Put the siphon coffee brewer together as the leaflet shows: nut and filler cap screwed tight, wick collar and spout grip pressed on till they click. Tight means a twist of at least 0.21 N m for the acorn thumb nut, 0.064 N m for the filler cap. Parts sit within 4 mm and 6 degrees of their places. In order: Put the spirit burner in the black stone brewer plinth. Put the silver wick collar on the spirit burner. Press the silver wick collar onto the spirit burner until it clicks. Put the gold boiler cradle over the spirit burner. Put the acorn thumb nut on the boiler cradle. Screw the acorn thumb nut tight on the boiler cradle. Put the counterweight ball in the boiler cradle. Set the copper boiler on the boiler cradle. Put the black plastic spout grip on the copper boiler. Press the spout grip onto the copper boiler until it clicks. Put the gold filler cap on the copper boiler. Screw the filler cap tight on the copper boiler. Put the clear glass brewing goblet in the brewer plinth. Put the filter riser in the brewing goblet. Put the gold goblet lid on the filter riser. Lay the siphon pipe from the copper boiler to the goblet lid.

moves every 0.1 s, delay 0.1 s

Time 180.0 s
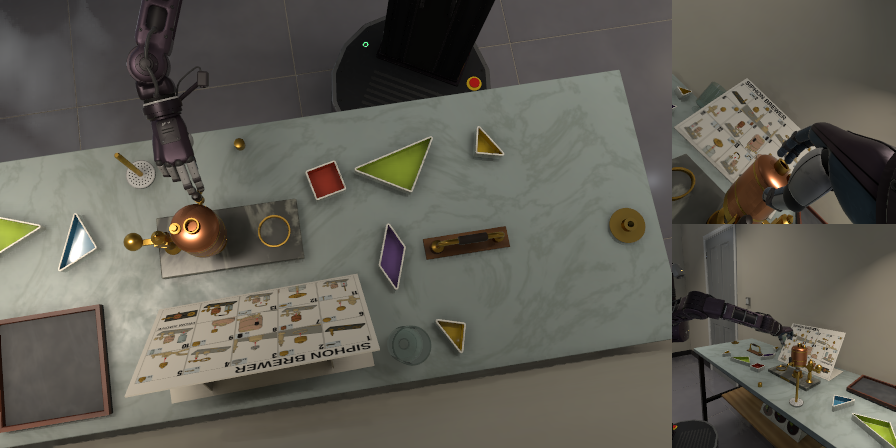C579 R444756321513588454525452416038t513515604i520566605m505565605r491534555l482533550e452711420

R509517522510491504500t500502500i500498500m500499500e496504508
R508518523510492504500e496504509
R508520523510492504500e496505508
R509521523510492504500t500497500e496506507
R509523523510491505500e496509508
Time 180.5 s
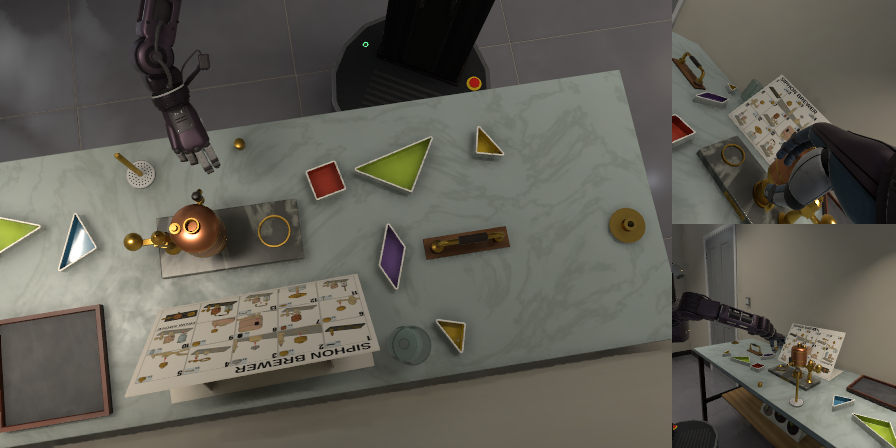C579 R447766334512595473540470413033t513517605i520562605m505563605r492534555l482533550e450712425

R509525523509491505500e496510508
R509526523509492506500e496510509
R509528523509492506500e496512508
R509532522509492506500e496517507
R508537521508492506500e496521504
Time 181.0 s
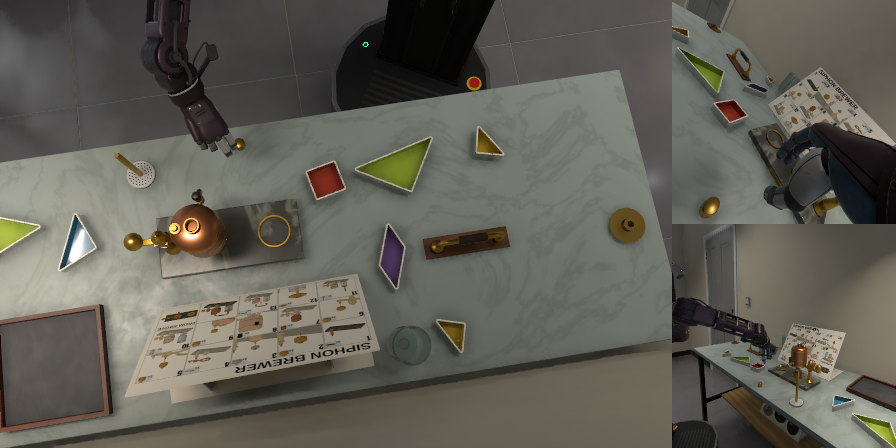C579 R451780346506599491555489417034t513516604i520562605m505563605r492534555l482533550e448717429

R506540515506494504500e497524500
R504539508503497502500
R502532503
R502524501
R501513500
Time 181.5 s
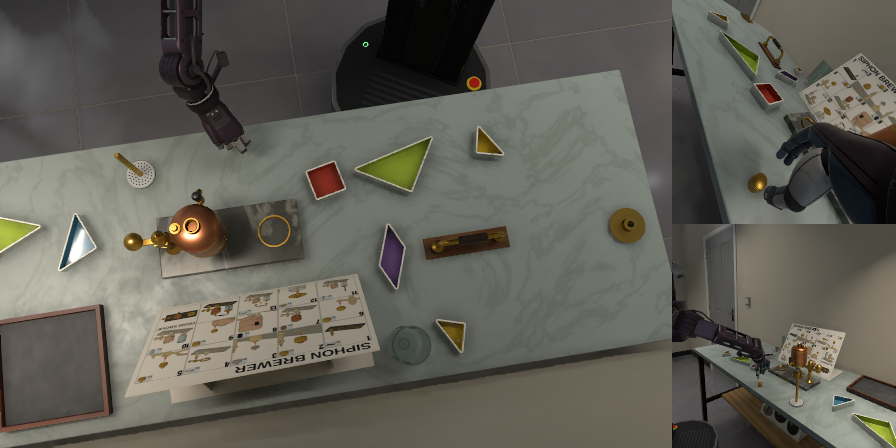C579 R453799353500600500562500422034t513516604i520562605m505563605r492534555l482533550e447727428

hold
hold
R502499501
hold
hold
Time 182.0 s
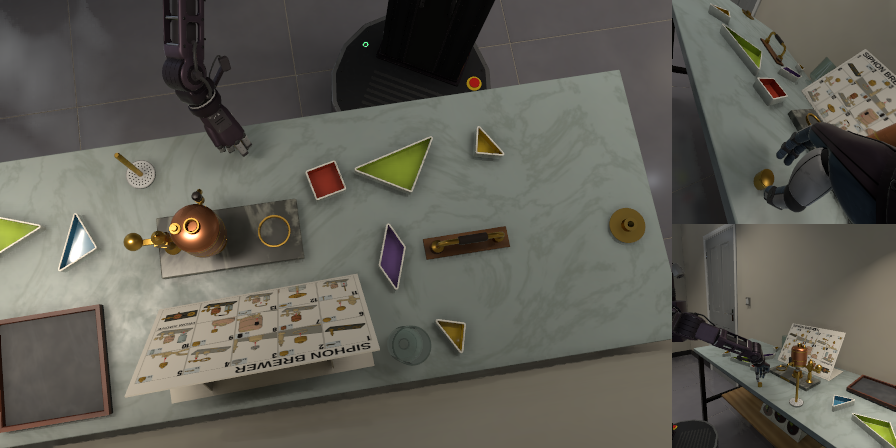C579 R453802353500600500562500422034t513516604i520562605m505563605r492534555l482533550e447729428

R501504500
R501510500501500500500
R501516501
R501517501
R501512501
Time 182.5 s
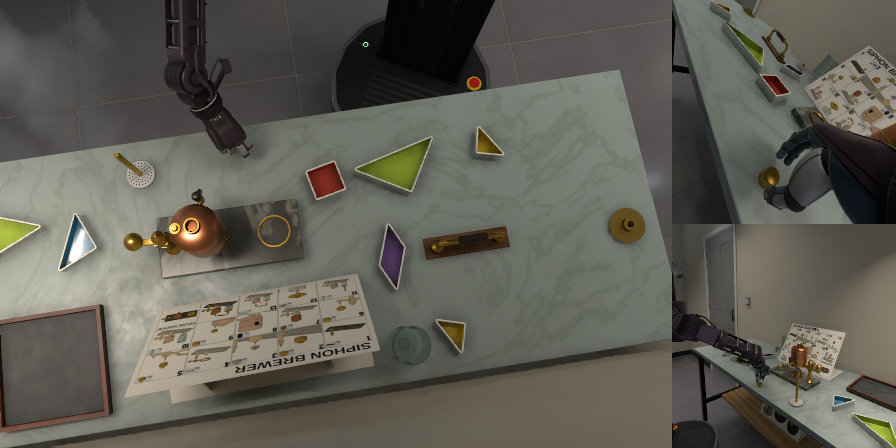C579 R453806353500600501562500422034t513516604i520562605m505563605r492534555l482533550e448731426

hold
R501500500
Rt500503500i500496500m500496500
Rt500507500i500493500m500493500
Rt500506499i500497499m500497499
Rt500504500i500495500m500495500
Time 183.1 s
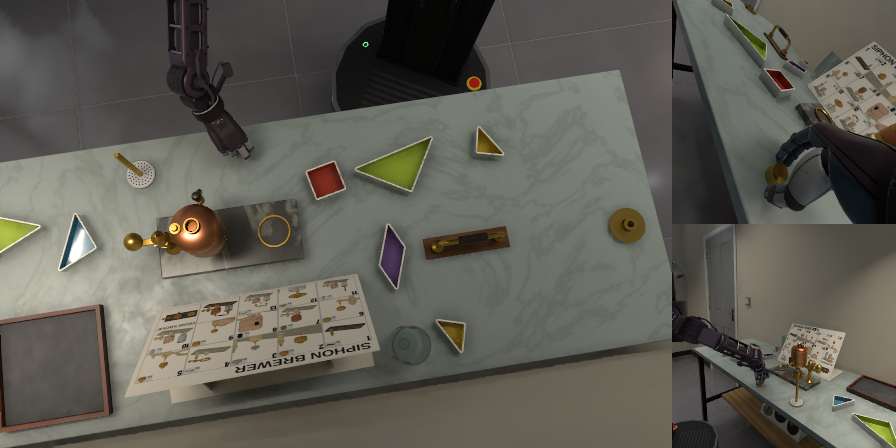C579 R453810353500600501562500422028t513518604i520559605m505559605r492534555l482533550e448733426

Rt500503500i500495500m500495500
Ri500496500m500496500
Rt500503500i500496500m500496500
Rt500502500i500499500m500499500
Rt500508498i499496499m500496498r500500499l500500499
Rt501513496i499494498m500494497r500500497l500500498
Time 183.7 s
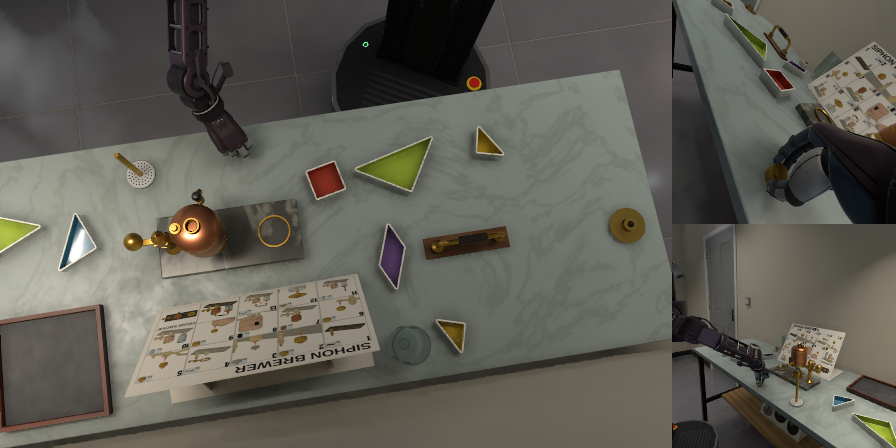C579 R453810353500600500562500422018t513523605i520553606m505554606r492534555l482533550e448733426

Rt501514496i499493498m500493497
R501497500t501514496i499492498m500493498l501500498
R501493500r500500498l501500498
R501487500r500500498
R501482501i499493498m499493497r500500498l500500498
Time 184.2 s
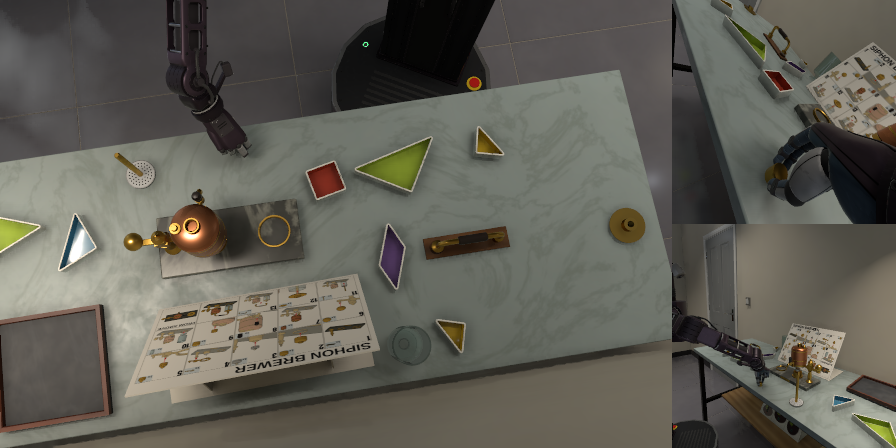C579 R453808353500600501562500422016t513524604i520552605m506553605r492534552l483533547e448733426

R502478501
R501478500r500500498l500500498
R501485500
R501493500
Rr500501498l500501499
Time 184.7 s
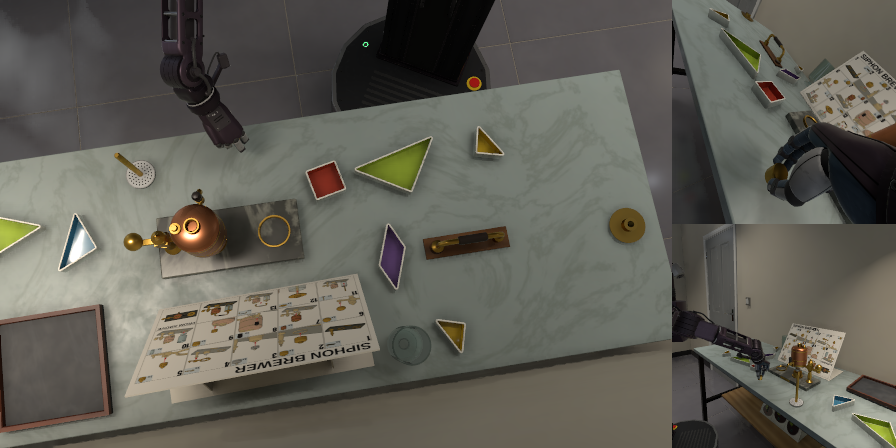C579 R453799353500600500562500422016t513524604i520552605m505553605r492534549l482533544e447728428

hold
hold
R499493499500499500500
R495485497500497500500
R490474494500495500500
R486465491500494500500
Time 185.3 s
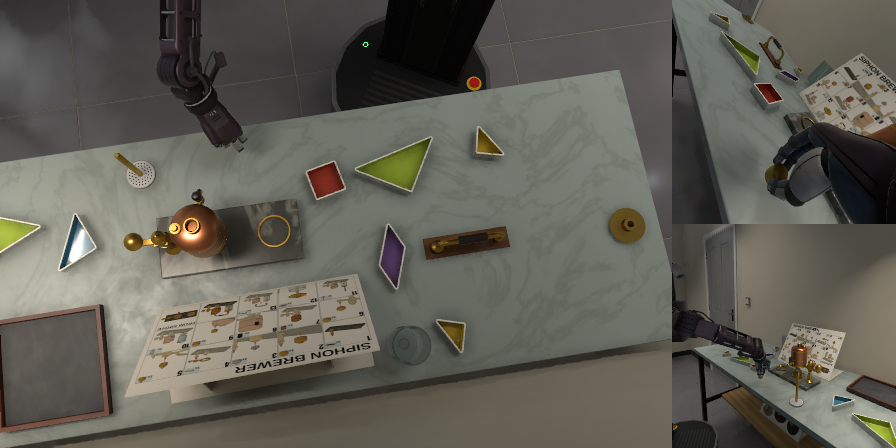C579 R452796352500600501563500423016t513524604i520552605m505553605r492535548l482534543e447727428

R485461490500493500500
R485463491500493501500
R488471493500494501500
R491481494500496500500
R496489497
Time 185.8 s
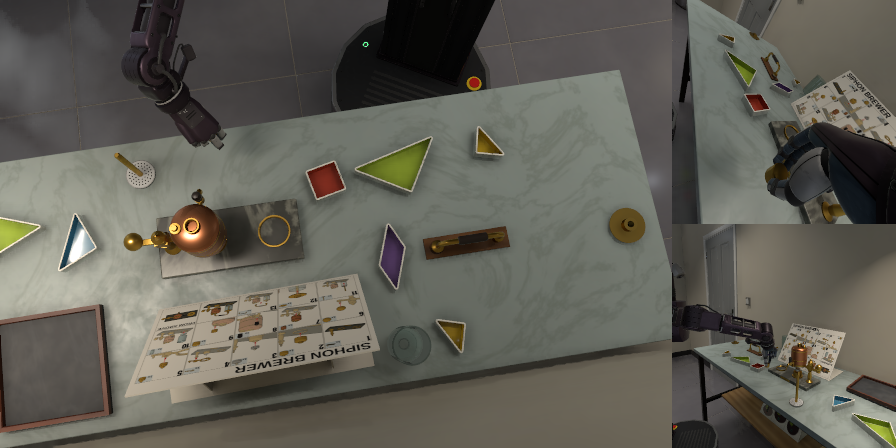C579 R444779348500600500572500431016t513524604i520552605m505553605r492535548l482534543e449722422

R499496499500499500500
hold
hold
hold
R501496501
R501489501e500488500
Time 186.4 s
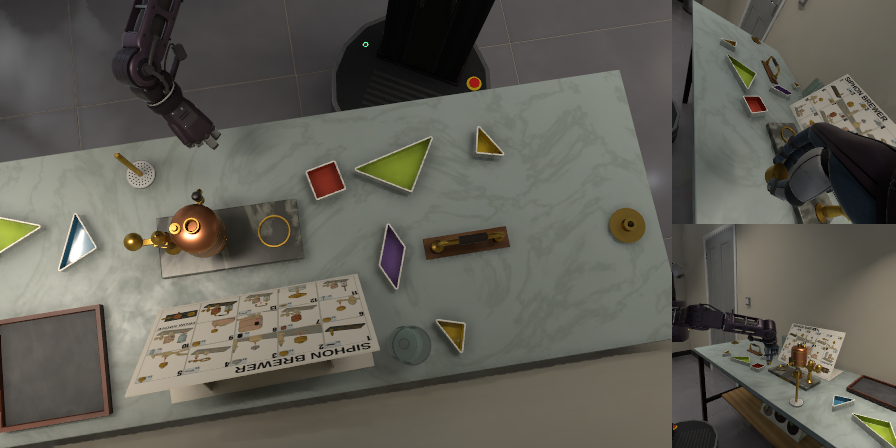C579 R443777347500600500574500432016t513524604i520552605m505553605r492535548l482534543e450722420

R502481501e500480499
R502475500e500476500
R502471500e500476500
R501471500e500475500
R501474501e500476500
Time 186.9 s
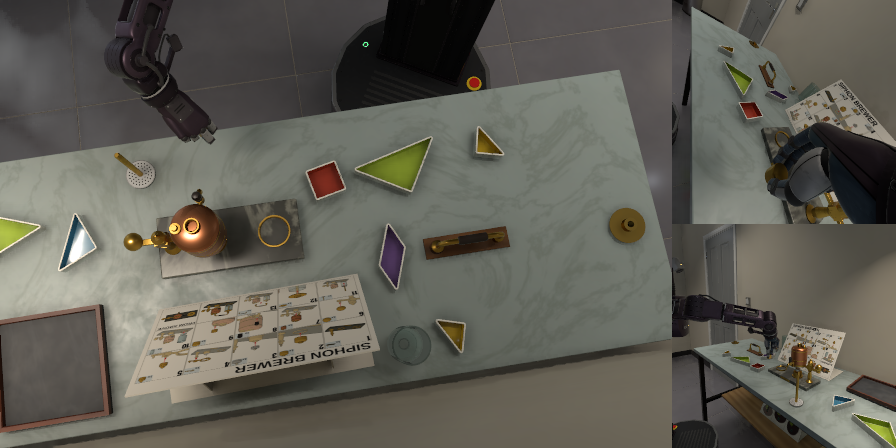C579 R443766347500600500574500432016t513524604i520552605m505553605r492535548l482534543e450712420

R501477501e500477500
R502478501e500478500
R502480501e500481500
R501482501e500484500
R501487500e500486500
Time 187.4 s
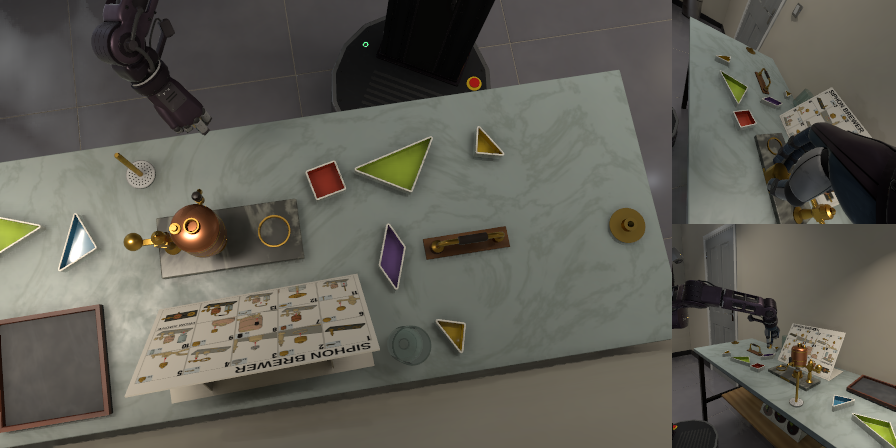C579 R443754347500600500574500432016t513524604i520552605m505553605r492535548l482534543e450700420

Re500491500
hold
hold
hold
hold
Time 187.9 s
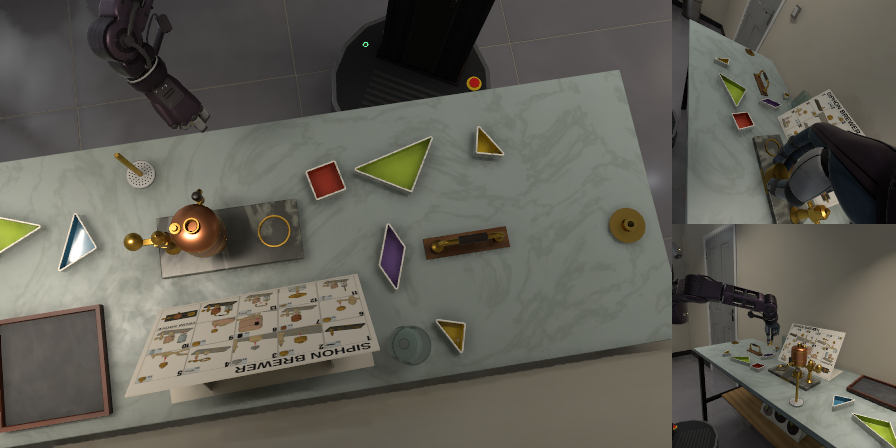C579 R442752347500600500573500432016t513524604i520552605m505553605r492535548l482534543e450697420

B501500500
B508502500
B521505500
R501500498 B535508500
B545510501
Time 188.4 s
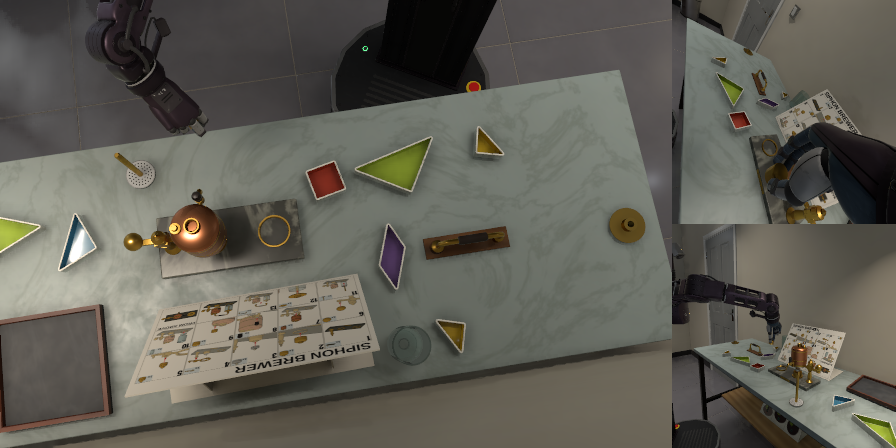C579 R442751343500600500573500432016t513524604i520552605m505553605r492535548l482534543e450697416

B553512501
B556512501
B557512501
B551511501
B544510500
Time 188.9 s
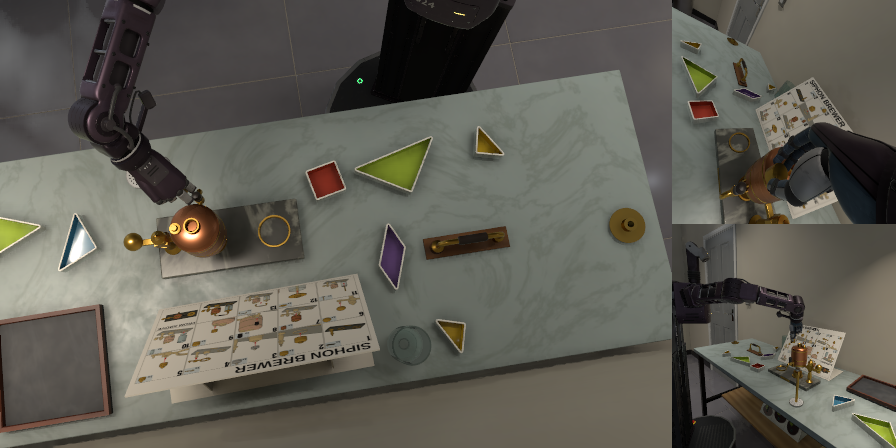C579 R437752312500600500574500432016t513524604i520552605m505553605r492535548l482534543e445697388

B533508500
B520505500
Rt502514496i498492497m500494498r500501499l500501499
hold
hold
